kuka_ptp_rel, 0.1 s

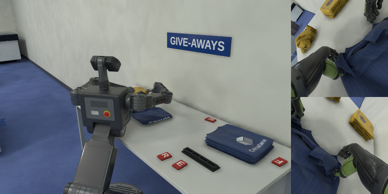R joints 78 25 -77 56 90 -62 -27, 634 -133 21, -6 -9 -99, 60 79 -11, 52, tips 14 13 124, 21 79 125, 4 81 125, -12 80 122, -27 81 110. L joints 92 11 -103 96 65 -92 123, 473 4 20, -10 -9 -99, -81 -57 13, 34, tips 16 -26 122, 20 -72 124, 4 -79 124, -12 -80 122, -27 -81 110. Torso joints 331. Base. Camera -1291 -697 828, 90 29 -34, 29 -96 -3

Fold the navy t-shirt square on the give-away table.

R: PTP_REL {A1 -0.01, A2 0.17, A3 0.01, A4 0.24, A5 -0.01, A6 -0.01, A7 0.08}
R: GRIP(41.2)
R: SET_thumb({thumb_x -1.1, thumb_y -13.6, thumb_z 1.9})
R: SET_index({index_x 0.0, index_y 6.5, index_z 1.0})
R: SET_middle({middle_x 0.0, middle_y 3.9, middle_z 1.0})
R: SET_little({little_x 0.0, little_y -1.9, little_z 0.0})
L: PTP_REL {A1 0.02, A2 0.00, A3 0.02, A4 0.10, A5 0.02, A6 -0.07, A7 0.08}
L: GRIP(9.1)
L: SET_thumb({thumb_x -0.2, thumb_y 3.2, thumb_z 2.2})
L: SET_index({index_x 0.2, index_y 1.6, index_z 0.8})
L: SET_middle({middle_x 0.5, middle_y 2.2, middle_z 0.2})
L: SET_ring({ring_x 0.0, ring_y 4.6, ring_z 0.0})
L: SET_little({little_x -0.4, little_y 4.0, little_z -0.2})
